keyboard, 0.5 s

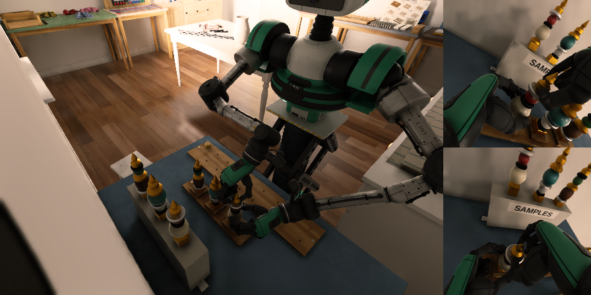R 45 569 404, 5 96 -26, -96 -3 -29, 14, tips 16 26 107, 18 66 108, 7 44 66, -9 40 58, -22 40 53. L 50 628 399, -82 33 46, 49 -1 87, 39, tips 16 -16 125, 24 -70 126, 7 -70 125, -10 -43 56, -22 -42 51. Base. Camera 702, 0 66 76, 100 -1 0

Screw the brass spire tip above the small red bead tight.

R> d2 f1 s1 q51 z7 thumb 0 -3 -1 index -1 6 0 middle -1 0 7 ring -1 1 6 little 1 -1 4 L> x15
